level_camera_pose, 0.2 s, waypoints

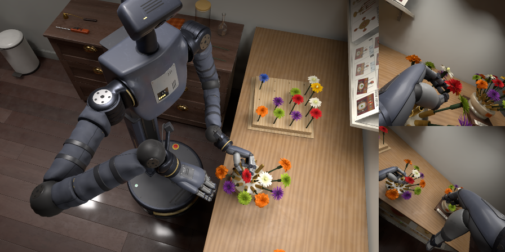R 1 836 318, 0 100 -1, 98 0 -20, 96, tips 15 -12 123, 21 106 124, 4 106 125, -13 107 122, -28 104 102. L 219 1069 442, 15 31 -94, -98 19 -9, 3, tips 15 -34 124, 24 -52 125, 6 -52 125, -10 -43 56, -22 -42 51. Base. Camera 2076, -1 84 54, 100 1 0
R500709329500600499598500480096t500500500i500500500m500500500r500500500l500500500 L555767361515531406402519491003t500500500i500500500m500500500r500500500l500500500 B500500500

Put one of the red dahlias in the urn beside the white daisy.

L555767360515531406402519491000t502493498i499504498m500503498l501500501
